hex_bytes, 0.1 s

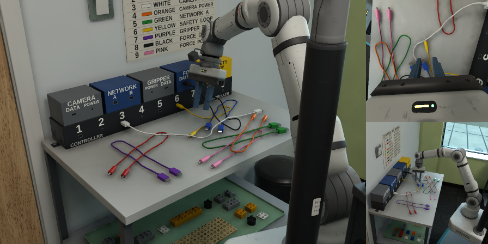R 48 486 1189, -20 94 -28, -81 0 58, 28. Camera 574, -1 42 91, 100 2 0

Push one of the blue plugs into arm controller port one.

79E7D48388417F3737BF7
